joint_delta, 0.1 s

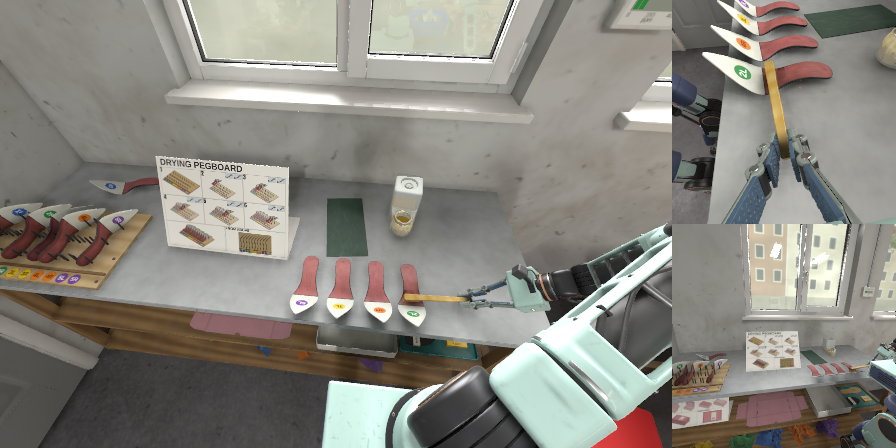R joints 55 62 6 95 31 59 9, 384 -189 36, 11 69 -72, 98 3 18, 13. Torso joints 409. Base. Head 6 49. Camera -2 144 762, 66 7 -75, 10 -99 0

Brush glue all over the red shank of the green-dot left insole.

R496497505519506484497496 B500500500 E499500
